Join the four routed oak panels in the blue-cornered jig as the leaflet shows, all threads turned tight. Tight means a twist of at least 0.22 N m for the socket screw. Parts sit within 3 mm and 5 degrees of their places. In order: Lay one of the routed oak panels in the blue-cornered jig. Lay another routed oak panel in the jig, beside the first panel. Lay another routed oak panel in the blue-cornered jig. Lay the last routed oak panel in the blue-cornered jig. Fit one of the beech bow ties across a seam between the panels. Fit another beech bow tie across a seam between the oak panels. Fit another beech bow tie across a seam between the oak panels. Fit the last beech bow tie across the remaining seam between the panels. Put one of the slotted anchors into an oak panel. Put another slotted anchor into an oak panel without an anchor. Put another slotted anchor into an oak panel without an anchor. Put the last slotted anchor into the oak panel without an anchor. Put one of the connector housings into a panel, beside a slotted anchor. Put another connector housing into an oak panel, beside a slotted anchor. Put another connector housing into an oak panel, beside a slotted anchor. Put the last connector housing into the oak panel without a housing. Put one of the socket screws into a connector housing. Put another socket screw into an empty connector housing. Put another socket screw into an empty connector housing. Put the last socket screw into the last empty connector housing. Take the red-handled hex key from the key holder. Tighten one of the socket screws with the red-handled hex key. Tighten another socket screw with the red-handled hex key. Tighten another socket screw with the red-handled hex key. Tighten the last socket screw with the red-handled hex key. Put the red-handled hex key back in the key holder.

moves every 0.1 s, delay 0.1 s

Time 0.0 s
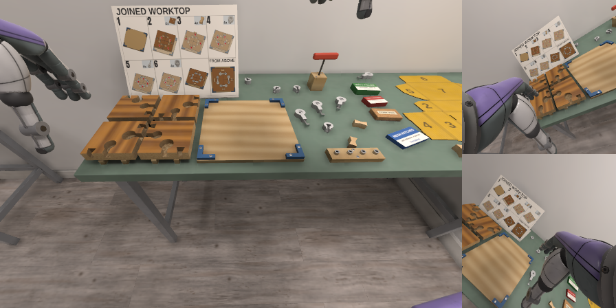C549 R540513337500600500481500598096t515488623i521606624m504606625r487607622e601505283 L441538301500600500519500402096t515512623i521394624m504394625r487393622e382514243 E489549

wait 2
R498501499499500502500
R494503497498500505500
R490504495496500508500
R487505493494500511500
R484505490492501515500e506505496
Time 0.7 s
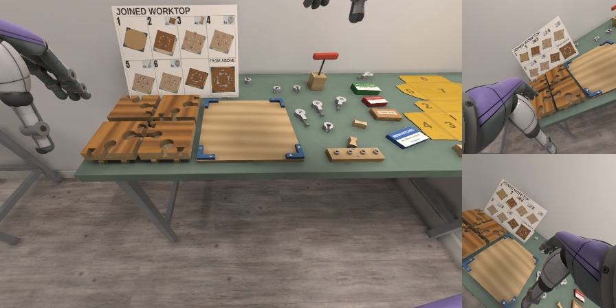C549 R537514335491600496481503598096t515488623i521606624m504606625r487607622e602506283 L441538301500600500519500402096t515512623i521394624m504394625r487393622e382514243 E489549

R480505487490502519500e507506495
R477503484487503522500e507508496
R476501481483503524500e508509495
R475496478480504527500
R474491476476506529500
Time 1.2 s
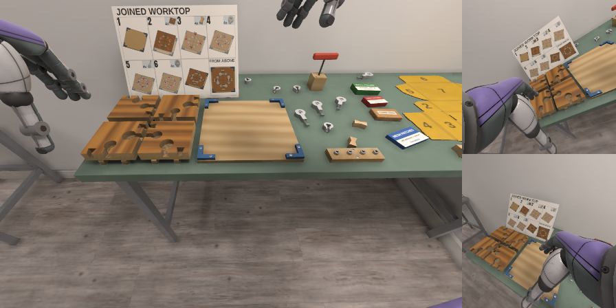C549 R523515326453585474482519596096t515488623i521606624m504606625r487607622e605510281 L441538301500600500519500402096t515512623i521394624m504394625r487393622e382514243 E489549

R476485476473507530500
R479479476468509532500e511511490
R483473479464510533500e512511488
R488467482459510533500e511513489
R495462488454510533500e511511487
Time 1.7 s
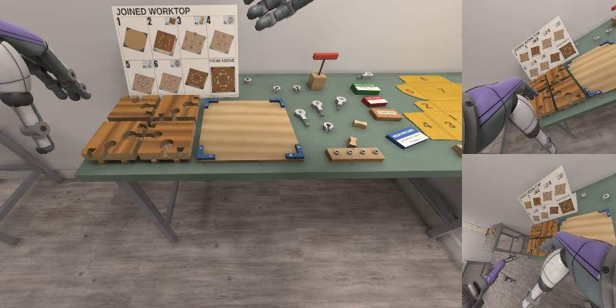C549 R510502312414521454473558577096t515488623i521606624m504606625r487607622e610516277 L441538301500600500519500402096t515512623i521394624m504394625r487393622e382514243 E489549

R502459496449510533500
R510459505445509533500
R517463514441508533500
R524467523439507533500
R531472530438506534500
